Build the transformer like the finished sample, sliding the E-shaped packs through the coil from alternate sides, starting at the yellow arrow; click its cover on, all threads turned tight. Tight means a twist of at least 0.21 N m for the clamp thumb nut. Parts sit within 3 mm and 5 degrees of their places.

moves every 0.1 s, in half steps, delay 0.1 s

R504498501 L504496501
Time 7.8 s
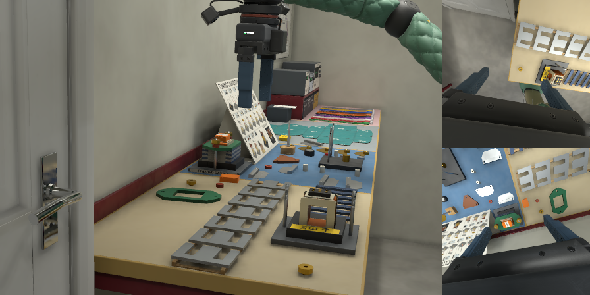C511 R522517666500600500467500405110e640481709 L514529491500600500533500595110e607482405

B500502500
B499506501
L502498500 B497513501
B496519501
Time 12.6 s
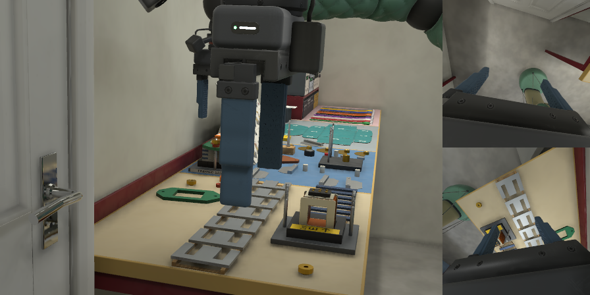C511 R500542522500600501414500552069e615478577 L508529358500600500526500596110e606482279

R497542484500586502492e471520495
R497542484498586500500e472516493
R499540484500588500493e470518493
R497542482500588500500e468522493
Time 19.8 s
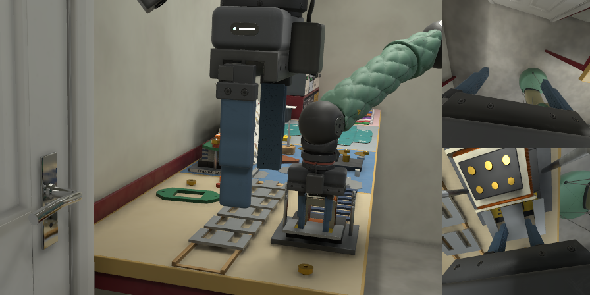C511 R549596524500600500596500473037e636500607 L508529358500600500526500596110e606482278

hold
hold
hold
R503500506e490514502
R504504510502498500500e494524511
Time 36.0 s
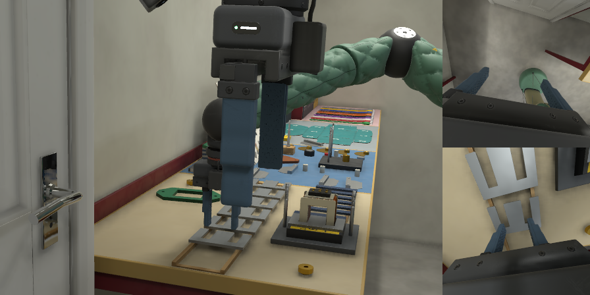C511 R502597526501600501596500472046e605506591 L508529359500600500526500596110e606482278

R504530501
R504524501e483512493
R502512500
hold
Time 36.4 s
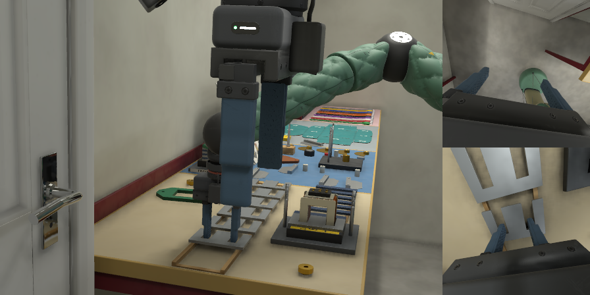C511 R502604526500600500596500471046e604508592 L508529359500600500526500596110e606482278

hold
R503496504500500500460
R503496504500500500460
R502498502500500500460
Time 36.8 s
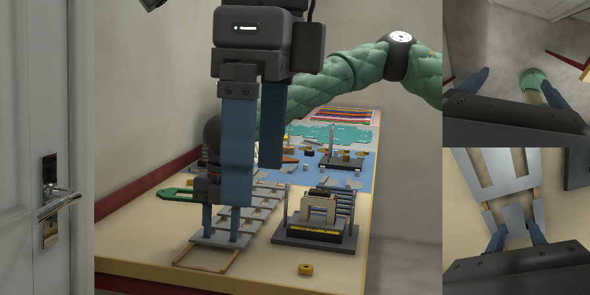C511 R502604526500600500596500472037e604508591 L508529359500600500526500596110e606482278

R502498500500500500490
R502498500500500500490
R502498500500500500490
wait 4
R502484502
R504468501500498500500
R509446505500488500500
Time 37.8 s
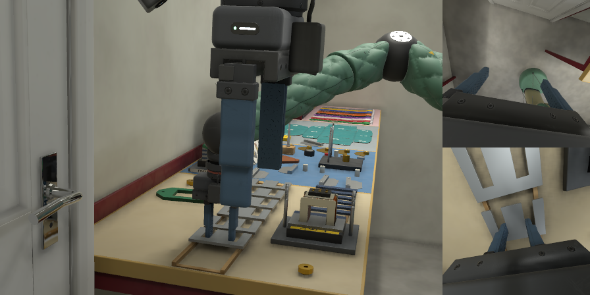C511 R502602526500600500596500472037e604508591 L508529359500600500526500596110e606482278

R518428511500476500500
R534422521498454500500
R547424528498432500500
R555432535500418500500e549506536
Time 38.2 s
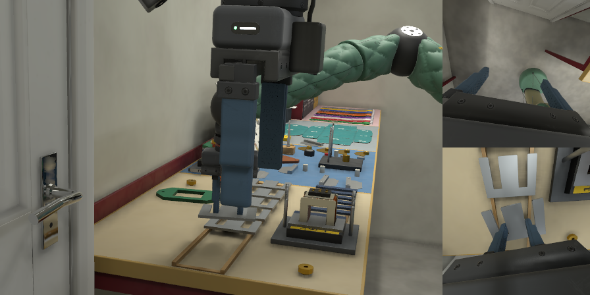C511 R507588529500600500600500497037e610505594 L508529358500600500526500596110e607482278

R557440535500414500500e548506534
R557446535500412500500e548512534
R559452535500414500500e548520534
R559456537500414500500e548522534
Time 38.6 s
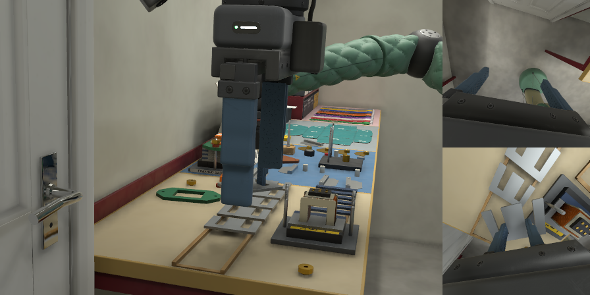C511 R517577536500600500586500551037e624506604 L508529359500600500526500597110e606482278

R559458537500410500500e548522532
R559462535500412500500e546524531
R557466535500412500500e546526529
R557470537500412500500e546530529
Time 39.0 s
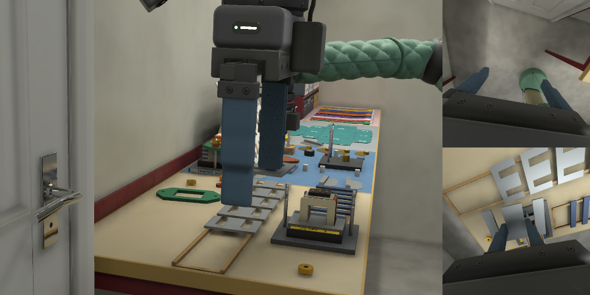C511 R531568545500600500530500595037e636510612 L508529359500600500526500596110e606482278

R559474537500410500500e547530526
R561478534500410500500e547530524
R559484535500412500500e547532524
R559494537500412498500e547536524
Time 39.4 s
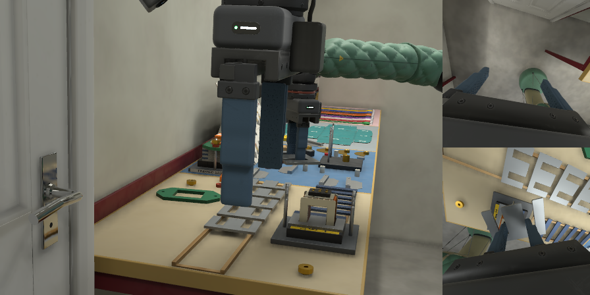C511 R541564551500600500474500596037e649517618 L508529359500600500526500596110e606482278

R557506537500412498500e546538522
R554526533500414500500e546546522
R554546531500418500500e546548521
R545572525500436500500e538550518
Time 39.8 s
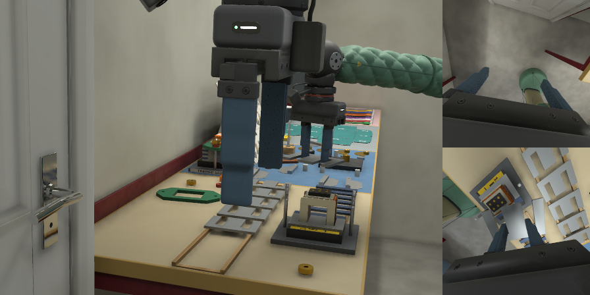C511 R553566559500600500421500561037e660525624 L508529359500600500526500596110e606482278

R531590517500456500500e525546514
R518594509500474500500e512540510
R509582505500486500500e501530506
R504558499e494518503
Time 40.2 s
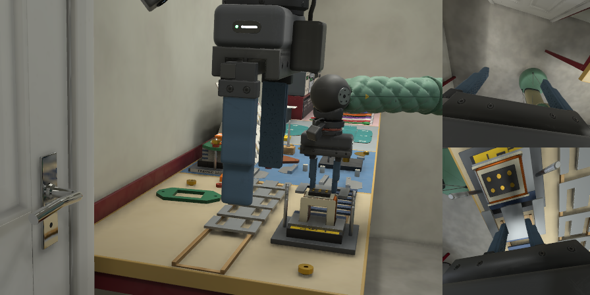C511 R559587564500600500404500528037e668535627 L508529359500600500526500597110e606482279

R502534498
R502514500
hold
hold
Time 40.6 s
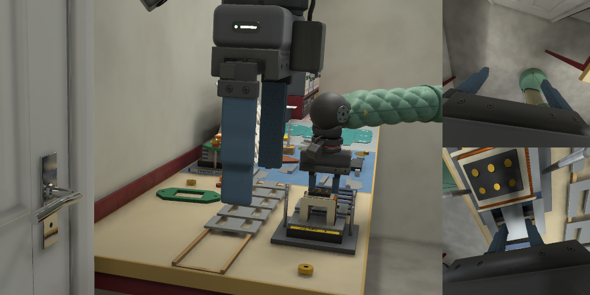C511 R560595564500600500404500527037e669538628 L508529359500600500526500596110e606482279

R502494498
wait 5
R501496496
hold
hold
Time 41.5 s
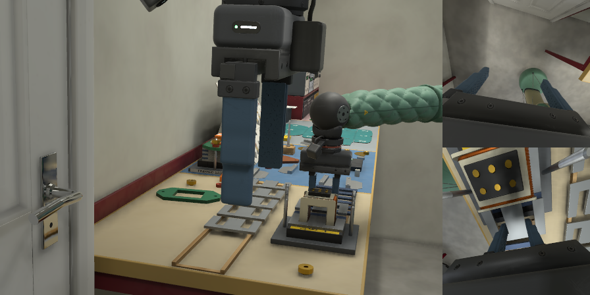C511 R560595563500600500404500527037e668538628 L508529359500600500526500596110e606482279

hold
R502494500
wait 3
R499498494
R498500490
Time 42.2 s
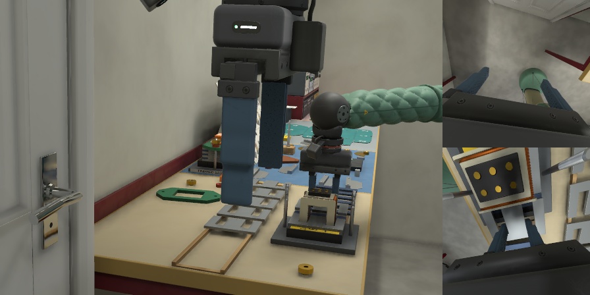C511 R560595563500600500404500527037e668538628 L508529359500600500526500596110e606482279

R498500486
R497498484
R496496476
R493494469
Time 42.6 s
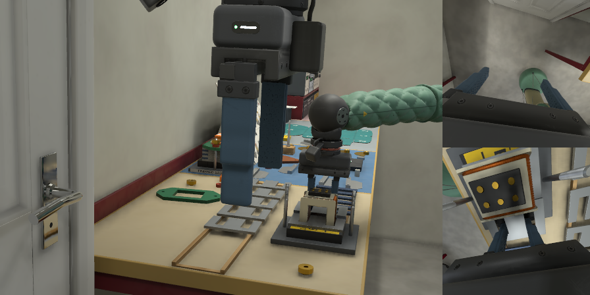C511 R559595560500600500404500527037e666538628 L508529359500600500526500596110e606482279

R492494467
R493496471
R497496482
R501496494498500500500
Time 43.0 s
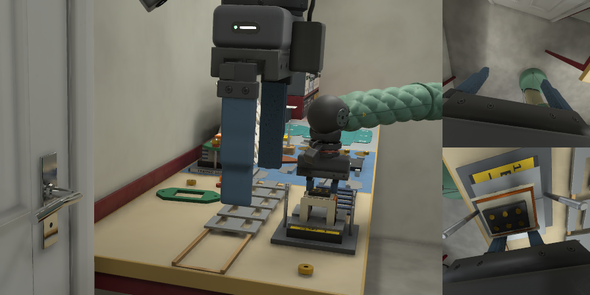C511 R557595554500600500404500527037e661536627 L508529359500600500526500596110e606482279

hold
hold
R502496500500500500510
R502496500500500500508
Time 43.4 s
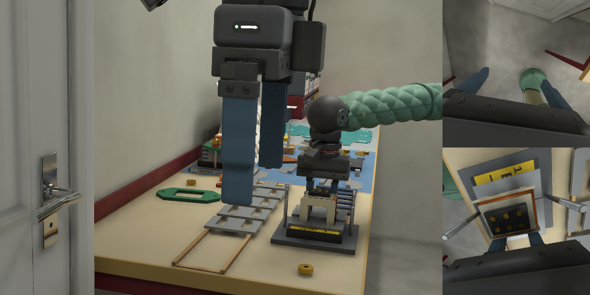C511 R557595554500600499404500527037e660536627 L508529359500600500526500596110e606482279

hold
hold
hold
R502488500e493488497
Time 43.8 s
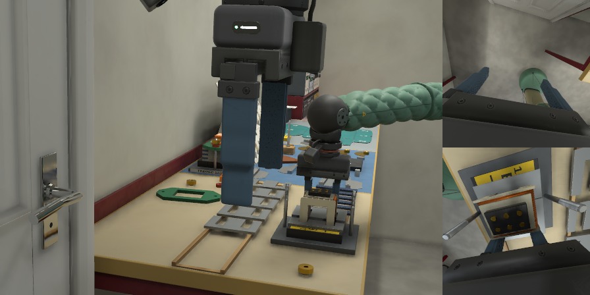C511 R557595553500600499404500527045e660536626 L508529359500600500526500597110e606482279

R503478504
R507478519
R512488536
R517498552
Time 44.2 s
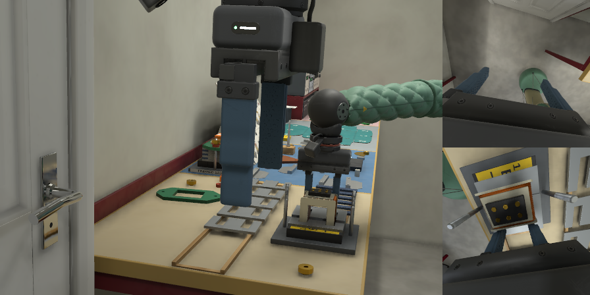C511 R558592556500600499404500527045e662535627 L508529359500600500526500596110e606482279

R520506555
R515516540
R507524515
R498516490
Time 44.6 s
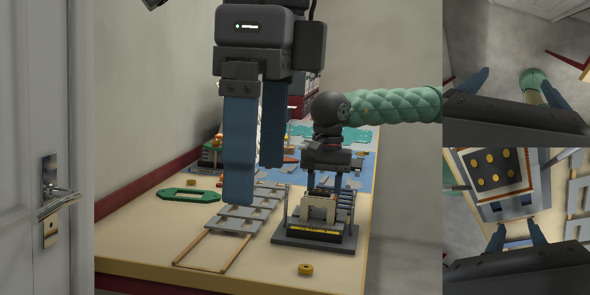C511 R560595566500600499404500527045e670540628 L508529359500600500526500597110e606482279

R494504477
R493498469e468480493
R493498469e468480493
R496496474e473486495
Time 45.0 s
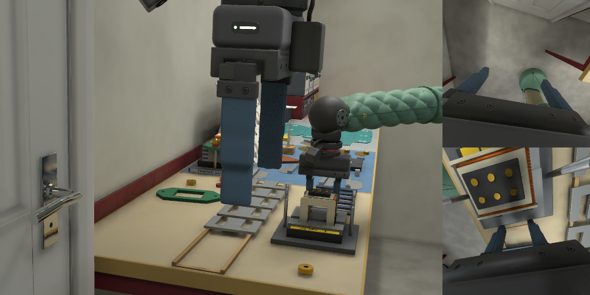C511 R559597561500600499404500527045e667539628 L508529359500600500526500596110e606482279

R497496482e477494496
R500496488e481500497
R501498496e487500498
R502498500e492500499
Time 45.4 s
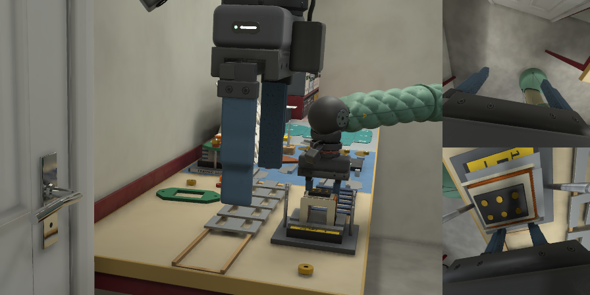C511 R558596558500600499404500527045e664537627 L508529359500600500526500596110e606482279

hold
hold
R503492506
R506484509
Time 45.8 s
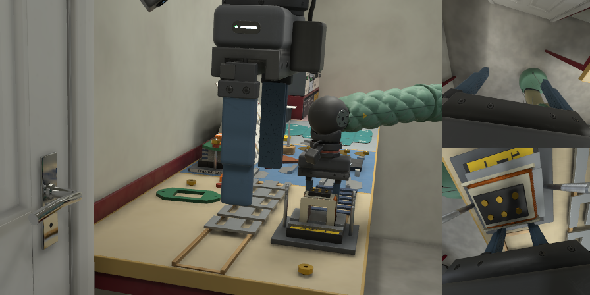C511 R558596558500600499404500527045e664537627 L508529359500600500526500596110e606482279

R506476509500504500500
R507472507500510500500
R515470514502528500500
R524468522502548500495
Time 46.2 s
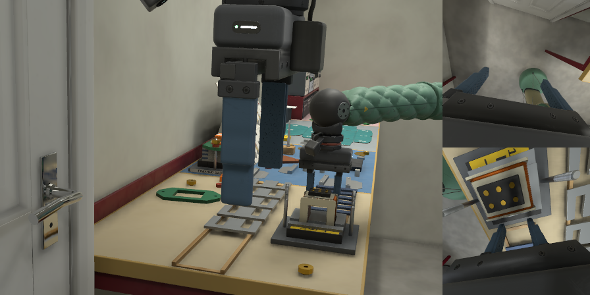C511 R559592560500600499405501530045e666537628 L508529359500600500526500597110e606482278

R533472529500566500500e537504504
R538476534500578500500e543508505
R541480538500582500500e545512504
R539484538500582500500e545516504
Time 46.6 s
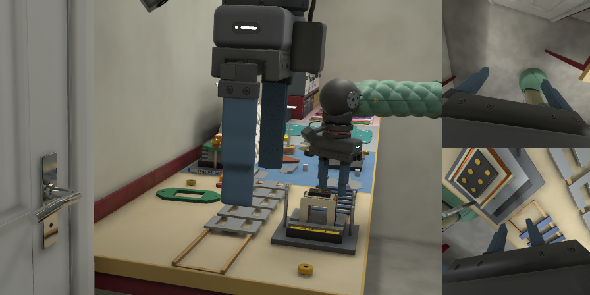C511 R566586567500600500433500575040e675538629 L508529359500600500526500596110e606482279

R539490538500582500500e543520503
R539494538500582500492e545520502
R539500536500580500500
R536508532502576500500
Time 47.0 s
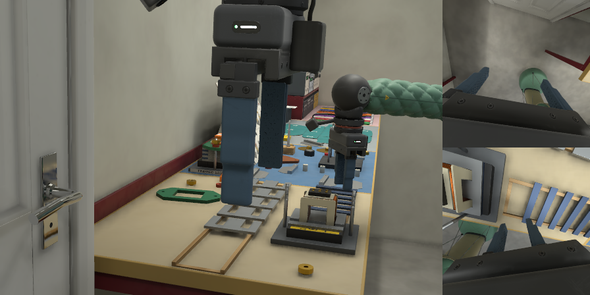C511 R574585575499600499488501599040e686543630 L508529359500600500526500596110e606482279

R529518526502560500500
R521526519500544500500
R512528508500522500500
R505526503500508500500
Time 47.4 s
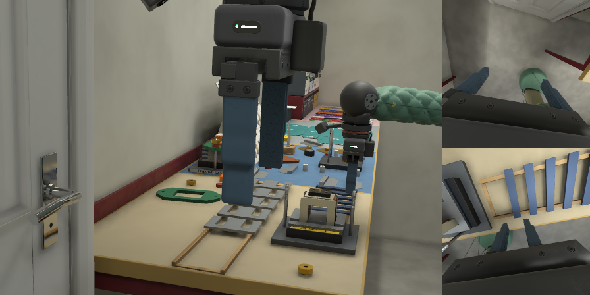C511 R579590581499600500528501596032e694548630 L508529359500600500526500597110e606482279

R502514500
R502504498
hold
hold
hold
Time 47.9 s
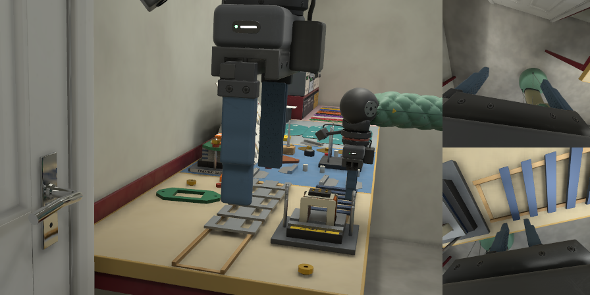C511 R579593581499600500529500596032e695550630 L508529359500600500526500596110e606482279

R502508498
R502522498
R502532498
R502536500
R502532500502500498500
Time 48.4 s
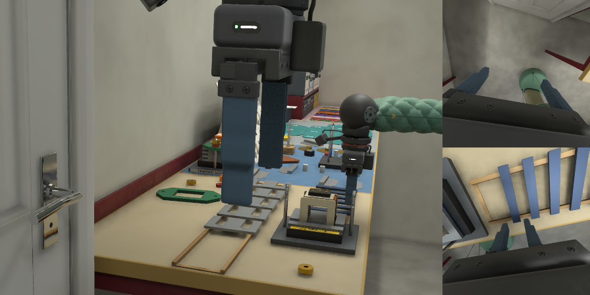C511 R579597581499600500529500596032e696551630 L508529359500600500526500596110e606482279

R502524498
R500510498500500500500
R502500498
hold
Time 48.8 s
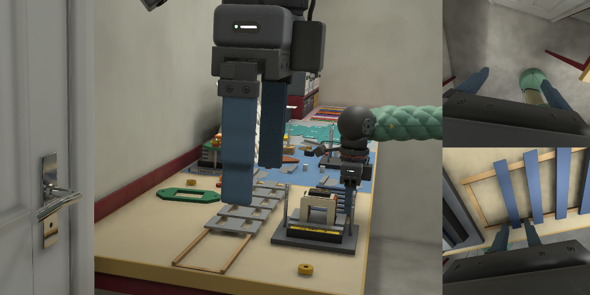C511 R579603581500600500529500596032e695552630 L508529359500600500526500596110e606482279

R502496498500500500467
hold
hold
R502498500
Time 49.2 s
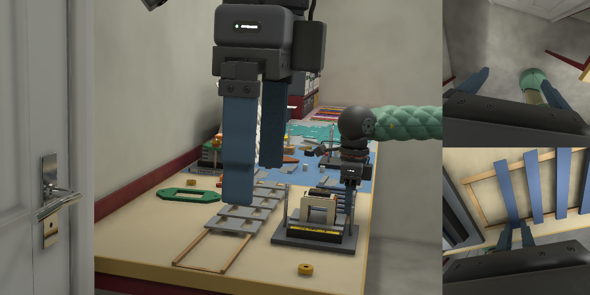C511 R579603580500600500529500596018e695552630 L508529359500600500526500596110e606482279

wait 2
R502484500
R501466496
R495442485e478474500
R490426467e465462500
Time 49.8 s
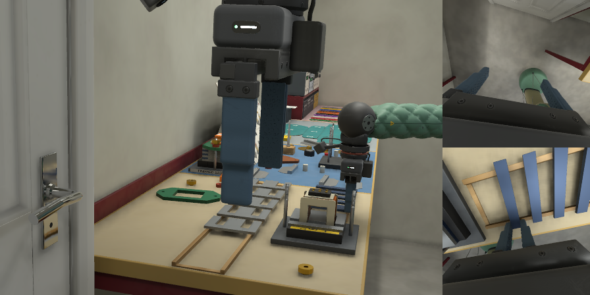C511 R579601581500600500529500596018e695551630 L508529359500600500526500596110e606482279

R482416440500498500500e443446498
R473416413
R468424396500498498500
R465436390e398424483
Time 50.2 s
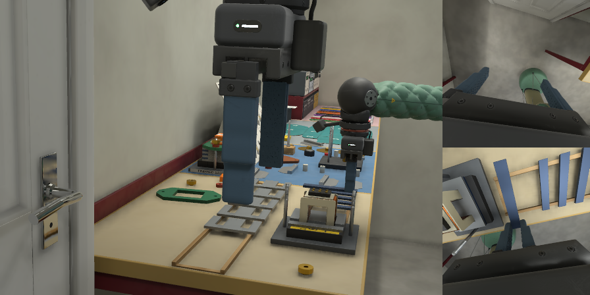C511 R576586571500600500528500596018e685541629 L508529359500600500526500597110e606482279

R464452386e397424477
R464468384500498500500e392430472
R468496394498498498500e398446471
R473522411
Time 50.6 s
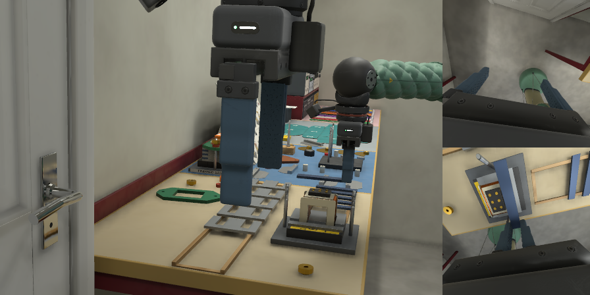C511 R568574545502600500527499596018e664526625 L508529359500600500526500596110e606482279

R482548440
R490564465
R498556486
R501538496
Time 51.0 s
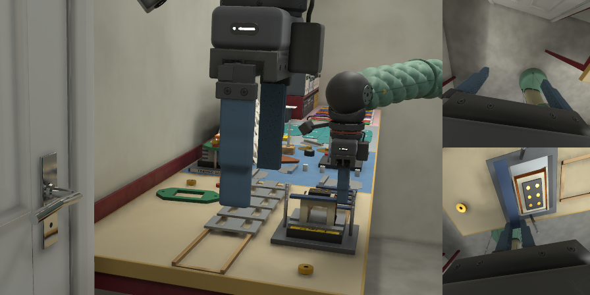C511 R563583530503600500527500596018e650523621 L508529359500600500526500596110e606482279

R502518500
hold
hold
hold
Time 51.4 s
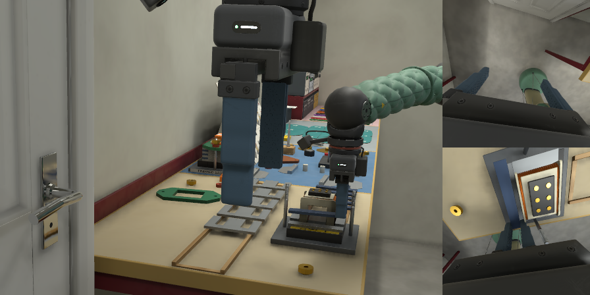C511 R563589530503600499527500596018e649525621 L508529359500600500526500596110e606482279

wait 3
R502498502
hold
R504498501
hold
hold
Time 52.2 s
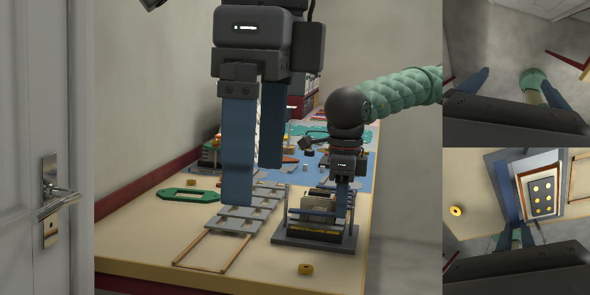C511 R563589530503600499527500596018e649525621 L508529359500600500526500596110e606482279

hold
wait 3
R503510504e493498497
R503520508
R503522506
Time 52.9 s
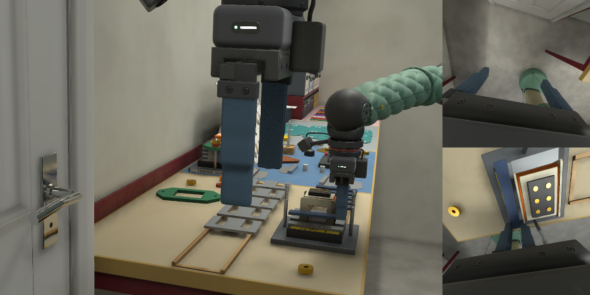C511 R563591530503600499527500596018e649525621 L508529359500600500526500596110e606482279

R503518504
R503510506
R503502506
R503498504
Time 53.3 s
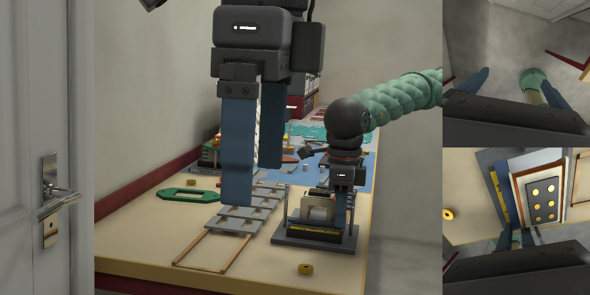C511 R564594531503600499527500596018e650526622 L508529359500600500526500596110e606482279

R502498502502500502510
R502498502502500500507
R502496502500500500500
hold
